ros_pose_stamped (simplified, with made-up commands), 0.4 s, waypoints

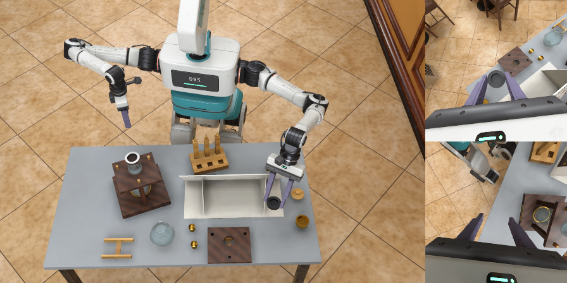R 289 -280 217, 0 0 -100, 89 46 0, 74. L 607 401 272, 48 -14 -86, -29 -96 -1, 50. Base. Camera 1436 384 1655, -60 -15 -79, -21 98 -2
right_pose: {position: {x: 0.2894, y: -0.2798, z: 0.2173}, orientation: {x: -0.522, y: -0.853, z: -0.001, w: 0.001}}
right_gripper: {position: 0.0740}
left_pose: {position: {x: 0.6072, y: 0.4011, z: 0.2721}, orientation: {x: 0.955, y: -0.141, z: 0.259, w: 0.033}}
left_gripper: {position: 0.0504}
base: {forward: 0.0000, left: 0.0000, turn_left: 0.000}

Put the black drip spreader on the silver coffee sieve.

right_pose: {position: {x: 0.2895, y: -0.2799, z: 0.2174}, orientation: {x: -0.522, y: -0.853, z: -0.001, w: 0.001}}
left_pose: {position: {x: 0.5849, y: 0.2589, z: 0.3177}, orientation: {x: 0.943, y: -0.206, z: 0.255, w: 0.054}}
left_gripper: {position: 0.0404}
base: {forward: 0.0000, left: 0.0001, turn_left: 0.000}
